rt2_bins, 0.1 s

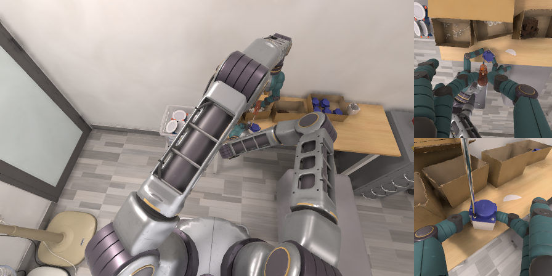R 803 -197 35, 72 -48 -50, -54 -84 3, 57, tips 0 -45 223, 37 136 228, 0 41 224, -37 125 232. L 806 -176 294, 1 2 -100, 5 -100 -2, 19, tips 0 25 231, 37 -124 233, 0 -22 233, -37 -124 232. Camera 45 6 1167, 51 6 -86, 12 -99 0

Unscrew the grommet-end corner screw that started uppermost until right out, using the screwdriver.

0 128 128 128 128 128 128 201 128 128 128 128 128 128 128 128 128 128 128 128 128 128 129 128 128 128 250 128 128 128 128 128 128 128 128 128 128 128 128
